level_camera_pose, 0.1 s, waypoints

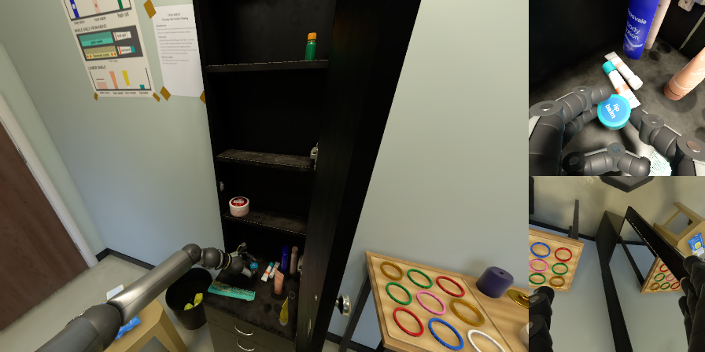R 298 190 51, -24 93 29, -97 -20 -16, 126, tips 0 -75 145, 23 74 147, 0 74 147, -23 74 147. L -55 731 568, 66 66 35, 47 0 -88, 28, tips 0 21 144, 23 -15 146, 0 -26 149, -23 21 106. Base. Head 17 25. Camera 816, 0 43 91, 100 0 0
R574548263476593529403480484126t500500500i500500500m500500500r500500500 L486683392566566535547500412028t500500500i500500500m500500500r500500500 B500500500 E500500

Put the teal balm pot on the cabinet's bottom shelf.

R575548263476593530403480484126 L491665386566566535546500411014t500492497m500510498r500500501 E502498
